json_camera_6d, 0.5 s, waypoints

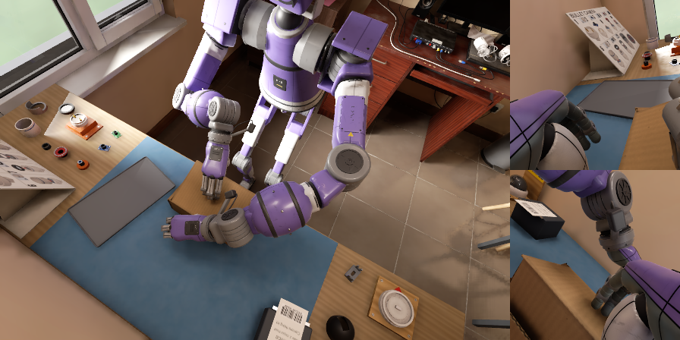R -109 49 740, -13 68 72, -15 71 -69, 63, tips 16 6 124, 21 85 125, 4 84 125, -12 78 122. L -205 156 716, -32 22 92, 95 4 32, 49, tips 15 -15 125, 21 -78 125, 4 -78 126, -12 -80 122. Base. Camera 786, 9 -50 -86
{"right": {"position": [-0.109, 0.049, 0.740], "rotation": [0.981, 0.194, -0.011, -0.148, 0.710, -0.689], "gripper": 0.063, "thumb": [0.016, 0.006, 0.124], "index": [0.021, 0.085, 0.125], "middle": [0.004, 0.084, 0.125], "ring": [-0.012, 0.078, 0.122]}, "left": {"position": [-0.205, 0.156, 0.716], "rotation": [-0.031, -0.973, 0.227, 0.948, 0.044, 0.315], "gripper": 0.049, "thumb": [0.015, -0.015, 0.125], "index": [0.021, -0.078, 0.125], "middle": [0.004, -0.078, 0.126], "ring": [-0.012, -0.080, 0.122]}, "base": [0.000, 0.000, 0.000]}

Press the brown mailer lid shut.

{"right": {"position": [-0.108, 0.047, 0.765], "rotation": [0.984, 0.180, 0.001, -0.144, 0.790, -0.596], "gripper": 0.082, "thumb": [0.015, -0.001, 0.125], "index": [0.022, 0.096, 0.126], "middle": [0.004, 0.096, 0.125], "ring": [-0.012, 0.094, 0.122]}, "left": {"position": [-0.197, 0.156, 0.693], "rotation": [-0.037, -0.973, 0.227, 0.947, 0.038, 0.318], "gripper": 0.030, "thumb": [0.015, -0.025, 0.124], "index": [0.021, -0.069, 0.125], "middle": [0.004, -0.069, 0.125], "ring": [-0.012, -0.070, 0.122]}, "base": [0.000, 0.000, 0.000]}
